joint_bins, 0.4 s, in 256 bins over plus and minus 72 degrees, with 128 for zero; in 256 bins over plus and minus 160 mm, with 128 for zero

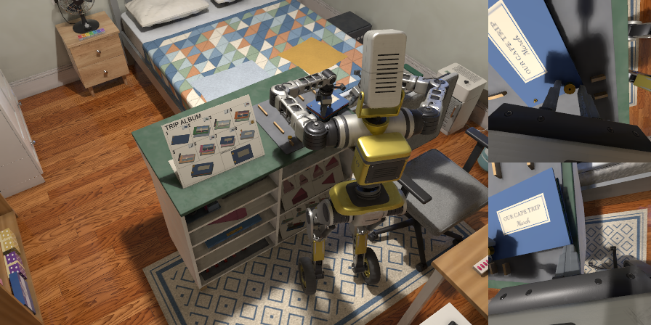R joints 76 41 -85 93 -101 65 24, 517 -131 875, 21 28 -94, 48 -86 -15, 0. L joints 85 18 -93 86 85 -85 149, 463 39 888, 0 0 -100, -99 16 0, 33. Torso joints 398. Base. Camera -1004 633 2245, 66 -8 -75, -16 -99 -3

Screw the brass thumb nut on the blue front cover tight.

128 128 128 128 128 128 128 0 128 128 128 128 128 128 127 32 128 128 128 128
